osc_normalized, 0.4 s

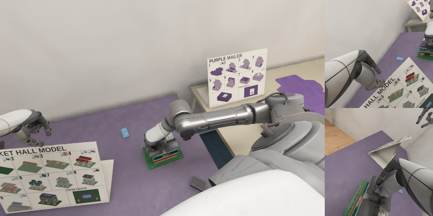R 405 -189 129, 0 0 -100, 25 97 0, 0, tips 17 40 133, 17 63 134, 7 47 80, -11 43 71. L 539 141 343, 0 -1 -100, -76 65 -1, 10, tips 15 -32 135, 16 -69 135, 7 -47 80, -11 -43 72. Base. Camera 121 -42 778, 55 -36 -75, -54 -84 0

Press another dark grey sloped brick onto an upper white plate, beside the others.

[-0.002, -0.044, 0.002, 0.000, 0.000, 0.000, 1.00, 0.001, 0.017, -0.005, 0.003, -0.015, 0.000, 0.001, 0.002, -0.018, 0.000, 0.000, -0.014, 0.000, 0.000, 0.000, 0.000, 0.000, 0.000, 0.81, 0.000, 0.000, 0.000, 0.000, 0.000, 0.000, 0.000, 0.000, 0.000, 0.000, 0.000, 0.000, 0.000, 0.000, 0.000]
